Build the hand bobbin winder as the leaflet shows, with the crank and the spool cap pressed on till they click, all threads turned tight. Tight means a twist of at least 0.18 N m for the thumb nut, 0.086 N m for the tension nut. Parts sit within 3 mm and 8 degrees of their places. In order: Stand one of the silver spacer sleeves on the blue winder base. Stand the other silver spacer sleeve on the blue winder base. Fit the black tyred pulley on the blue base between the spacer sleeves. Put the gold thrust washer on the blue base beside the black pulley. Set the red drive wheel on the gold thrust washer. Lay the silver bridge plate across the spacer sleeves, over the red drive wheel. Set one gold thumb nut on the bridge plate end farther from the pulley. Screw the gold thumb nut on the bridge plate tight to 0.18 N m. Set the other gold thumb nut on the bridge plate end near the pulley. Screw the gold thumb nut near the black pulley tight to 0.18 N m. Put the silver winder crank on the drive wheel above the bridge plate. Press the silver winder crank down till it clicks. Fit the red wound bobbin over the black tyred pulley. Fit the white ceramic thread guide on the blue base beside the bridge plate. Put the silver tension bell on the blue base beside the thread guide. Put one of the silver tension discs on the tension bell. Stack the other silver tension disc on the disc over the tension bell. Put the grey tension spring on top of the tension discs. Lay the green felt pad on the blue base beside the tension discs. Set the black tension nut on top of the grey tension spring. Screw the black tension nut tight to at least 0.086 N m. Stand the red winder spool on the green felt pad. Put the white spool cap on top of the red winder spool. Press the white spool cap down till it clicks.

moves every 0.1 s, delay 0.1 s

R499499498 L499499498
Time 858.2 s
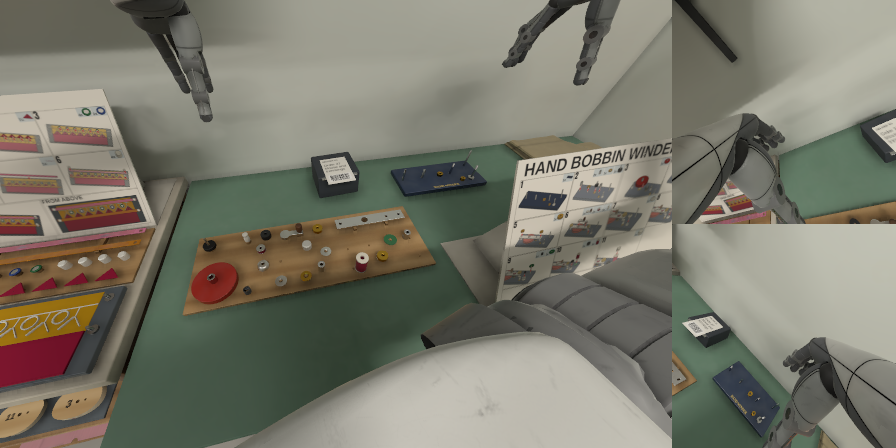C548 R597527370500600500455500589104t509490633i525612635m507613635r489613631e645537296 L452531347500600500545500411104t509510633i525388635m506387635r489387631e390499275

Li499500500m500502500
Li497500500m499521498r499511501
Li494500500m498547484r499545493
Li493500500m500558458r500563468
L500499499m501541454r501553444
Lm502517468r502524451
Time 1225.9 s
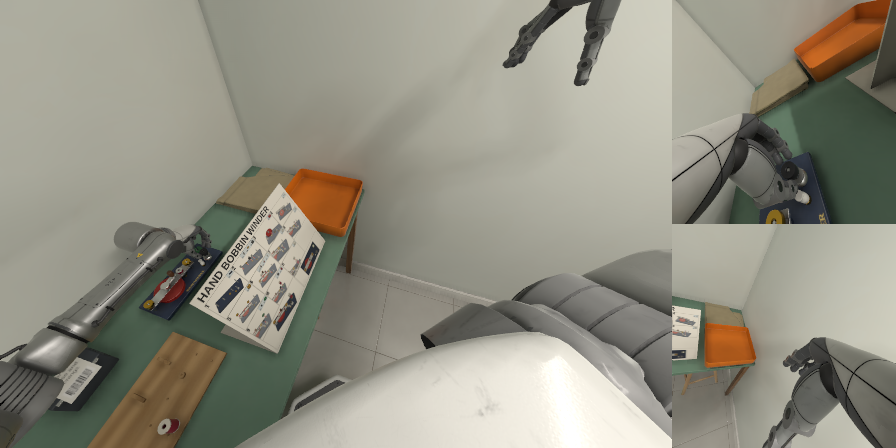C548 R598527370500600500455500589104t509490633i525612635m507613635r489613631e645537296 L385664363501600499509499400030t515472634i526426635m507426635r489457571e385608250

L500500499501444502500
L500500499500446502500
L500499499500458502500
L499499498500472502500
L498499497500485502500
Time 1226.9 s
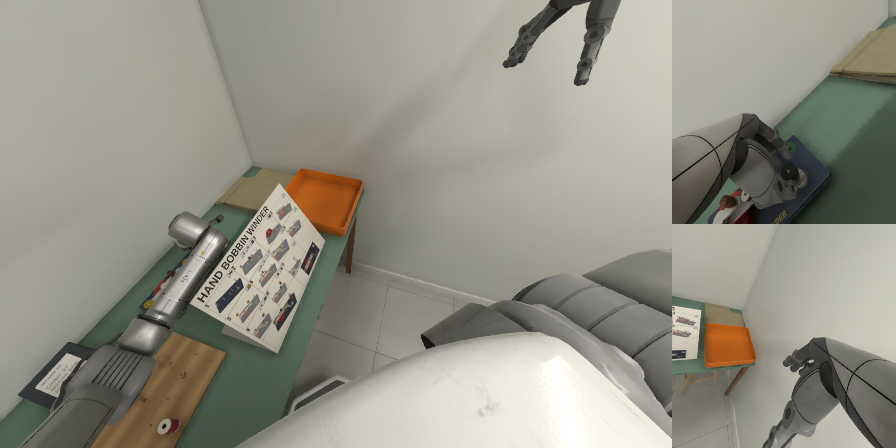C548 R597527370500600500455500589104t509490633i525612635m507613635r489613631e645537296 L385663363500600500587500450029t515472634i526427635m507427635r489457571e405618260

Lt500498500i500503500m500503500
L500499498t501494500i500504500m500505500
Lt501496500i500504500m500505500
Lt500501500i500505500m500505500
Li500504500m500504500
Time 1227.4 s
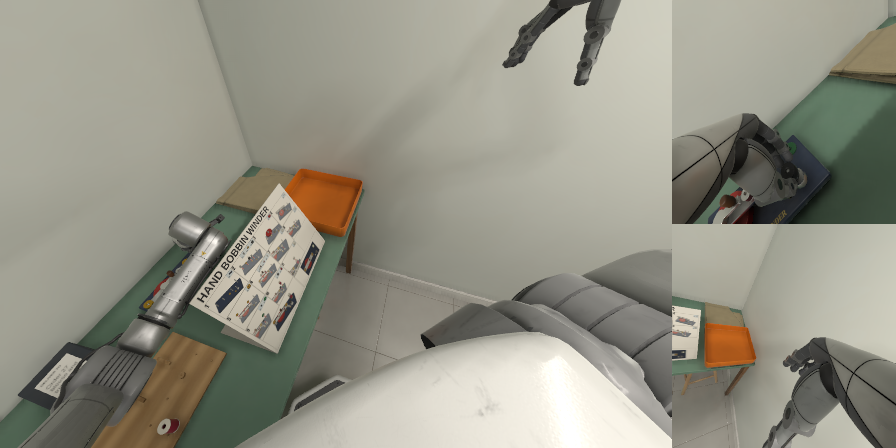C548 R597527370500600500455500589104t509490633i525612635m507613635r489613631e645537296 L385663363500600500587500450022t515469634i526431635m507432635r489457571e405618260

Lt500499500i500499500m499500500
Lt501489498i499503499m499503498r500500499
Lt502480494i498507497m499507496r500500497
Lt502478493i498509497m500509496
Lt502477492i499510496m500509496r500500497
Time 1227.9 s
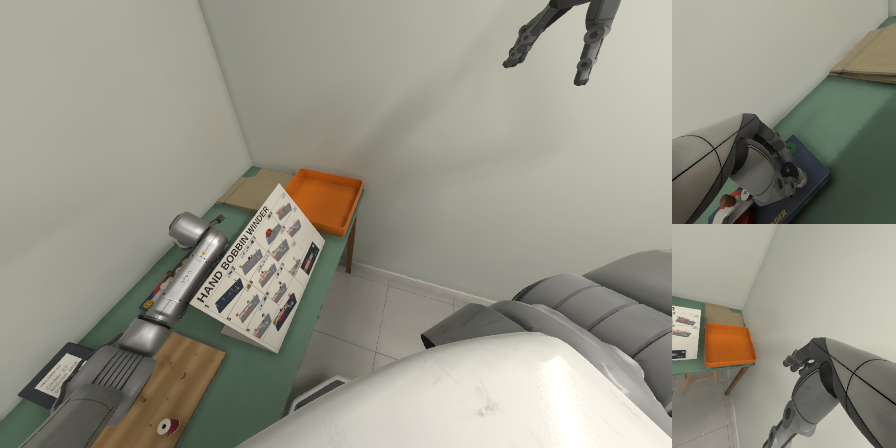C548 R597527370500600500455500589104t509490633i525612635m507613635r489613631e645537296 L385664362500600500587500450017t516467634i525433635m506435634r489457569e405618260

Lt502477492i499511496m500509496r500500497
Lt502477492r500500497
L499499499500512500500t502477492i498510497r500500497
L499499500500534500500t502477492r500499497e471494480
L499499499500550500500t502477492r500499497
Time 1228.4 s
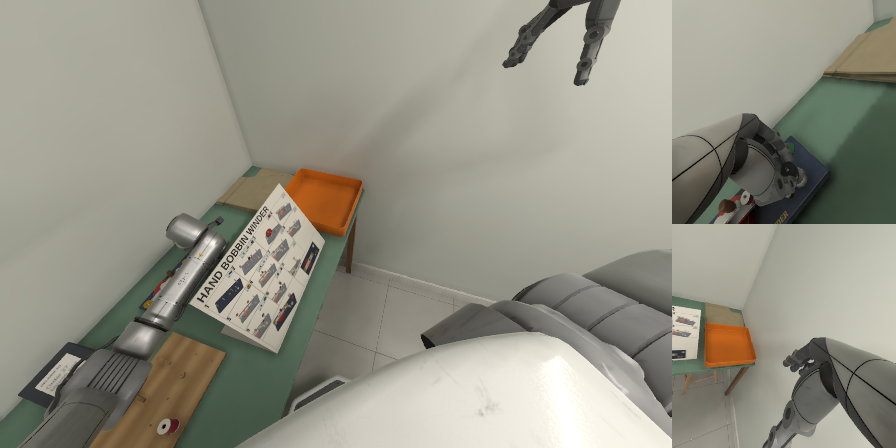C548 R597527370500600500455500589104t509490633i525612635m507613635r489613631e645537296 L385664362499600499573500432016t516467634i526434635m506436634r489456564e399617256

L498499499500555499500t502477492r500499497
L500498500501549498500t502477492m500507497r500499498
L502498500501538499500t501478492i498513495m500504498
L503498500501524499500t501477492i498517494m500503499r500498499
L503497500501511499500t501477492m500502500
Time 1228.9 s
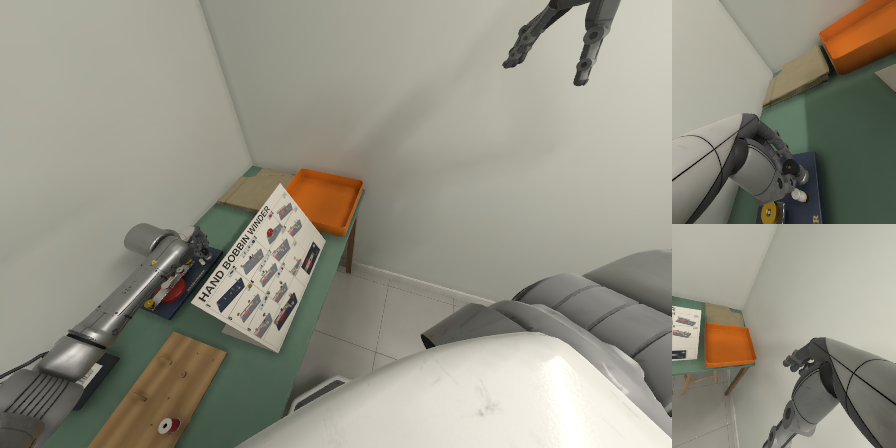C548 R598527371500600500455500589104t509490633i525612635m507613635r489613631e646537296 L385664363499600500509500400012t516465633i525431635m506441632r489455561e386609250

Lt501478492
Lt501477492
Lt501478492
L503498500500501499500t500488497i498509498
Lt500501500i500501500m500500499
Li500499500m500499500
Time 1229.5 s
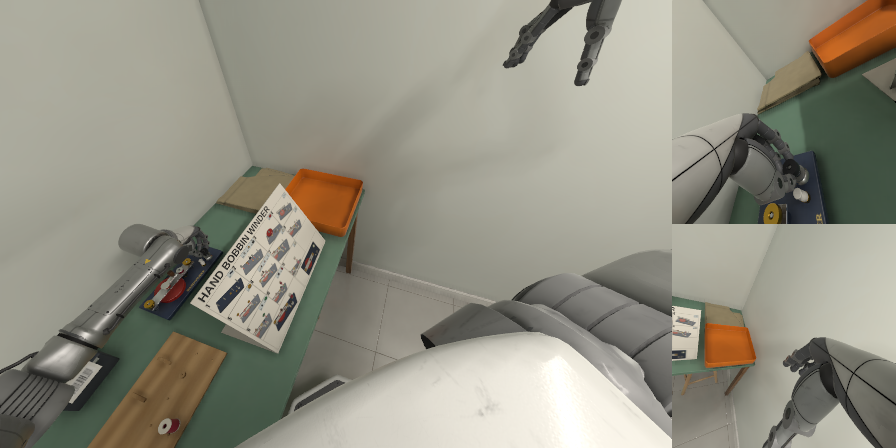C548 R598527370500600500455500589104t509490633i525612635m507613635r489613631e646537296 L384664362499600500504500400012t516465633i526431635m506442633r489453560e383607249

hold
Lt500500499i500499500m500498501
Li500499500m500497501
L504495500t499504500i500495500m500492501
L503491500t498509501i500492500m501481502r500502505
L503486496t498509501m502479501r500503507
L501483489m501487501r500503507
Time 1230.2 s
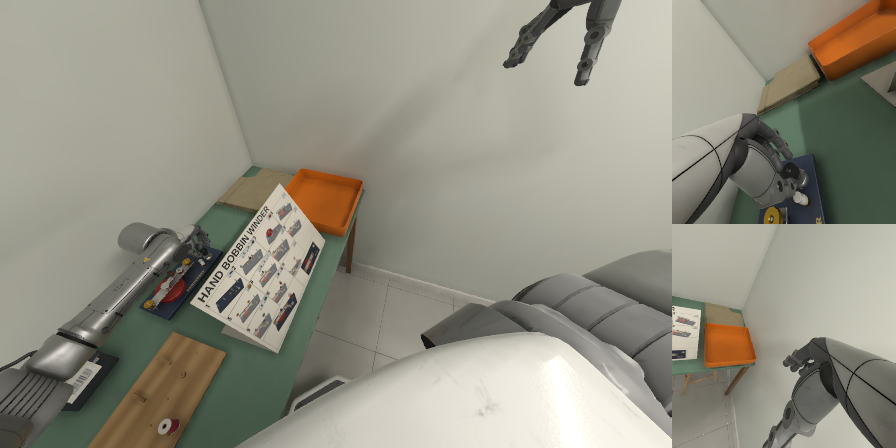C548 R598527370500600500455500589104t509490633i525612635m507613635r489613631e646537296 L385662363500600500503500400026t515471634i526425636m505433634r489454561e383606249

L503484477t500501500i499500500m501497501r500501506e487496482
L505489462m500502501
L508494451500501500500
L509496447r500500501
L509496447499501499500
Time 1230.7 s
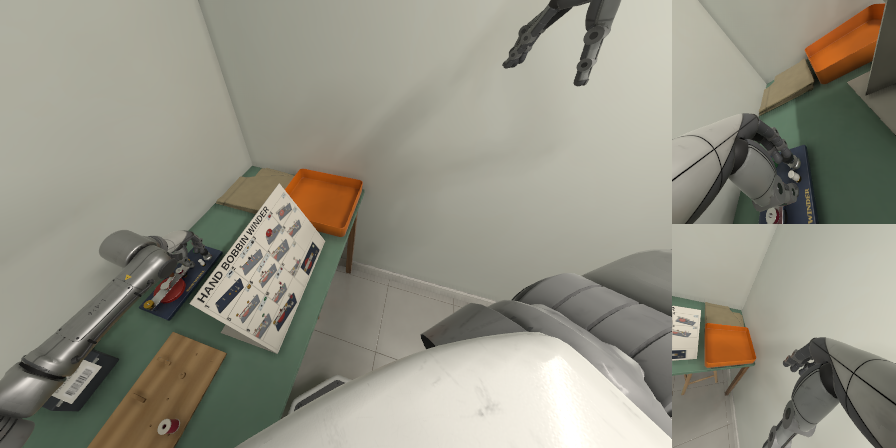C548 R598527370500600500455500589104t509490633i525612635m507613635r489613631e645537296 L388655346499600501503501400038t514476634i525422636m507422635r489456571e375607230

L510496448499502499500
L509496448
L509496448499501499500
L509496447499502499500
L509495447
